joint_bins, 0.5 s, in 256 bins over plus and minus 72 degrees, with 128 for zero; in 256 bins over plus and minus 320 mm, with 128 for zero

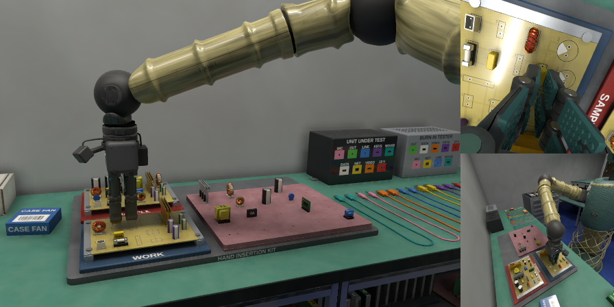R joints 114 15 56 81 119 69 -22, 838 21 70, 0 0 -100, 97 -25 0, 7. Torso joints 570. Camera 144 251 359, 80 -56 -23, -57 -82 3

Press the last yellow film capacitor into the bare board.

127 128 127 128 127 127 128 0 128
